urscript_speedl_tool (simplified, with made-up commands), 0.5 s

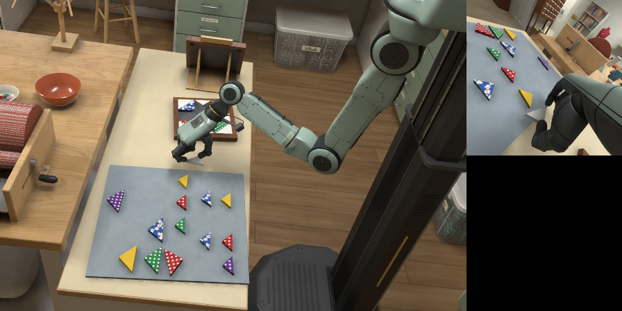R 7 1113 1149, 0 100 -2, -91 0 -41, 22, tips 22 28 129, 22 84 131, 8 53 80, -13 50 71. Base. Camera 1169, 9 68 73, 99 -13 0

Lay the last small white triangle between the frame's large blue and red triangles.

speedl(in_tool([-0.270, -0.060, 0.001, 0.00, -0.01, 1.22]), a=5)
rq_move(240)
set_thumb([0.000, 0.000, 0.000])
set_index([0.000, 0.000, 0.000])
set_middle([0.000, 0.000, 0.000])
set_ring([0.000, 0.000, 0.000])
set_base([0.000, 0.000, 0.000])
